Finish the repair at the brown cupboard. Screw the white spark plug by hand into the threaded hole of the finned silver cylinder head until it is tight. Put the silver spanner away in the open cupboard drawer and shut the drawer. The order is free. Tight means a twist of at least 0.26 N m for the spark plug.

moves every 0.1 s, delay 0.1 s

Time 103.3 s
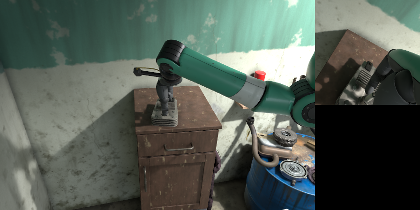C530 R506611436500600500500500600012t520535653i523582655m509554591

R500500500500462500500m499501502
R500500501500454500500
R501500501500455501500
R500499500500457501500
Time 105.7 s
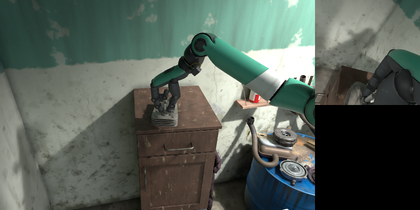C530 R506612437500600499410501543002t519541652i525572654m509555585

R501502499501542500500t508533487m500500496
R501502499501542500500
R501502499501543500500t509533487m500500496
R501502499500547499500
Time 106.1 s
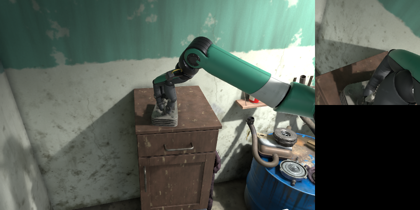C530 R506612437499600500462500593002t519542652i525572655m509555580

R500501499500547499500t505522493i503479492m500501499
R500499498500535499500t501505499i501495499m500500501
R500499499500521499500t500499500i500501500m500500502
R500499499500510499500i500501500
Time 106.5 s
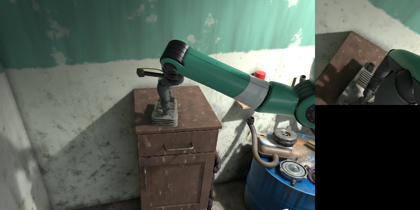C530 R506611437499600500506500600004t518540653i525574655m509555580

Rt500498499i500501499
Ri500501499
Rt501495500i499505499m500500503
Rt502496501i499506500m500499506
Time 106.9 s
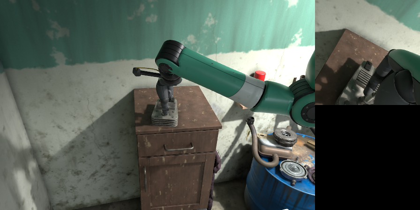C530 R506611436500600500508500600008t518538652i524577654m509555582

Rm500500505
R500500500500499500500t502499501i499502501m500501505
R500500500500495500500i499500500m500501504
R500500501500487500500
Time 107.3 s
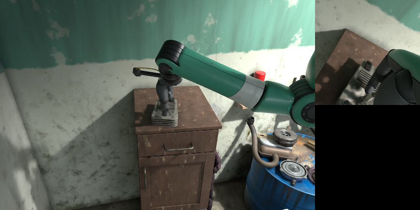C530 R506611436500600500505500600014t521535653i523582655m509555589

R500500501500471500500i500499500m500500503
R500500500500458500500
R501500500500455501500m500500502
R500500501500455501500m500499502
